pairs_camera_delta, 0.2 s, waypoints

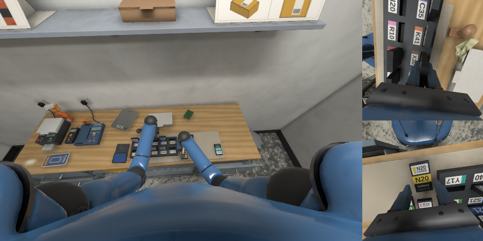R 18 220 911, 0 54 84, -99 10 -6, 59. L -210 127 918, -12 54 83, -7 -84 54, 18. Base. Camera 947, 0 -54 -84

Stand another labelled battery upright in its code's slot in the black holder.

R: position x=-1 y=+5 z=+9 | L: position x=+0 y=+4 z=+5 grip=-4 | base forward=+0 left=+0 turn_left=+0.0
